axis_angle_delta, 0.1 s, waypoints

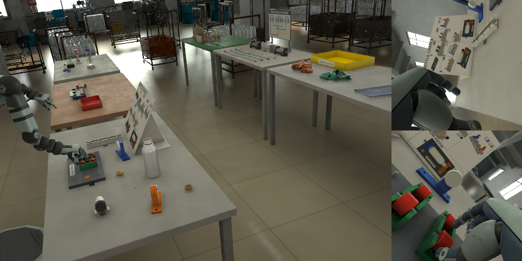R 424 -461 64, 30 -9 -95, 89 -32 31, 22, tips 11 16 105, 12 63 105, 5 37 56, -8 35 49. L 524 156 173, 47 -5 -88, -43 86 -27, 30, tips 13 -10 105, 13 -68 105, 5 -36 62, -8 -34 55. Base. Camera -47 -1965 794, 57 72 -40, 75 -65 -10

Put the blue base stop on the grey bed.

right position: 0.0 0.0 0.8; rotation: 0.05 1.00 0.01 0.1; gripper: 2.2; thumb: 0.0 0.0 0.0; index: 0.0 0.0 0.0; middle: 0.0 -0.1 0.5; ring: 0.0 -0.1 0.6
left position: 0.0 0.1 0.0; rotation: -0.99 0.14 -0.03 0.1; gripper: 3.1; thumb: 0.0 0.0 0.0; index: 0.0 0.0 0.0; middle: 0.0 -0.1 -0.1; ring: 0.0 0.0 0.0
base: 0.0 0.1 0.0
